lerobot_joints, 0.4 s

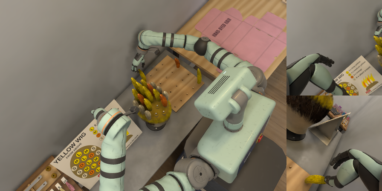R joints 79 36 -46 58 119 -89 -22, 634 -104 168, -3 -3 -100, 21 98 -4, 28, tips 12 19 104, 20 60 105, 5 60 105. L joints 132 92 -66 108 147 -125 92, 419 275 540, 0 0 -100, -100 0 0, 81, tips 13 10 103, 18 -89 104, 3 -90 105. Torso joints 189. Base. Camera 93 340 1302, 34 -26 -91, -78 -61 -12
{"right_j1.pos": 78.7, "right_j2.pos": 36.4, "right_j3.pos": -46.2, "right_j4.pos": 58.3, "right_j5.pos": 119.4, "right_j6.pos": -89.1, "right_j7.pos": -21.6, "right_grip.pos": 35, "right_thumb_x.pos": 12.4, "right_thumb_y.pos": 19.1, "right_thumb_z.pos": 103.8, "right_index_x.pos": 19.8, "right_index_y.pos": 59.8, "right_index_z.pos": 104.9, "right_middle_x.pos": 5.3, "right_middle_y.pos": 59.6, "right_middle_z.pos": 105.1, "left_j1.pos": 131.8, "left_j2.pos": 92.1, "left_j3.pos": -65.6, "left_j4.pos": 108.3, "left_j5.pos": 146.7, "left_j6.pos": -124.7, "left_j7.pos": 92.4, "left_grip.pos": 100, "left_thumb_x.pos": 12.7, "left_thumb_y.pos": 10.3, "left_thumb_z.pos": 103.3, "left_index_x.pos": 17.8, "left_index_y.pos": -89.0, "left_index_z.pos": 104.3, "left_middle_x.pos": 3.4, "left_middle_y.pos": -89.5, "left_middle_z.pos": 105.2, "t1.pos": 189.1, "forward.pos": 0.0, "left.pos": 0.0, "turn_left.pos": 0.0}

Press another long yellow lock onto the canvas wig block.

{"right_j1.pos": 78.5, "right_j2.pos": 35.0, "right_j3.pos": -51.8, "right_j4.pos": 58.1, "right_j5.pos": 106.7, "right_j6.pos": -80.6, "right_j7.pos": -7.5, "right_grip.pos": 35, "right_thumb_x.pos": 12.5, "right_thumb_y.pos": 18.9, "right_thumb_z.pos": 103.8, "right_index_x.pos": 19.8, "right_index_y.pos": 59.9, "right_index_z.pos": 104.9, "right_middle_x.pos": 5.3, "right_middle_y.pos": 59.7, "right_middle_z.pos": 105.1, "left_j1.pos": 131.6, "left_j2.pos": 92.0, "left_j3.pos": -65.6, "left_j4.pos": 108.2, "left_j5.pos": 146.5, "left_j6.pos": -124.6, "left_j7.pos": 92.3, "left_grip.pos": 100, "left_thumb_x.pos": 12.7, "left_thumb_y.pos": 10.3, "left_thumb_z.pos": 103.3, "left_index_x.pos": 17.8, "left_index_y.pos": -89.0, "left_index_z.pos": 104.3, "left_middle_x.pos": 3.4, "left_middle_y.pos": -89.5, "left_middle_z.pos": 105.2, "t1.pos": 189.1, "forward.pos": -0.3, "left.pos": 0.0, "turn_left.pos": 0.0}
